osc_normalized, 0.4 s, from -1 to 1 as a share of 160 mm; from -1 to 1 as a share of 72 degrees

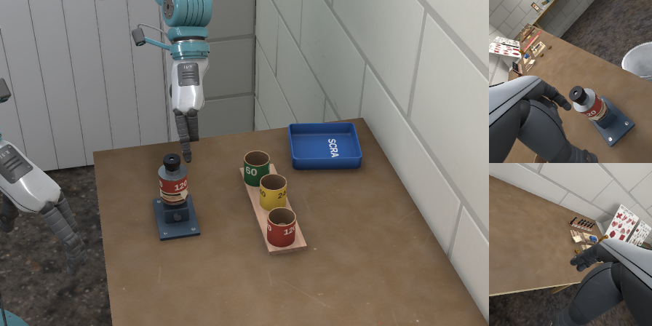R 566 -103 261, 0 0 -100, 100 0 0, 96, tips 15 -12 123, 21 106 124, 4 106 125. L 484 305 133, -1 0 -100, -63 78 0, 51, tips 15 -1 124, 15 -91 125, 6 -44 74. Base. Camera 1141 -562 916, -42 67 -61, 85 53 0

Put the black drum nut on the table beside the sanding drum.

[0.000, 0.000, 0.000, 0.000, 0.000, 0.000, -1.00, 0.000, 0.000, 0.000, 0.000, 0.000, 0.000, 0.000, 0.000, 0.000, 0.061, -0.290, -0.003, 0.000, 0.000, 0.000, -0.06, 0.000, 0.000, 0.000, 0.000, 0.000, 0.000, 0.000, 0.000, 0.000, 0.000, 0.000, 0.000]
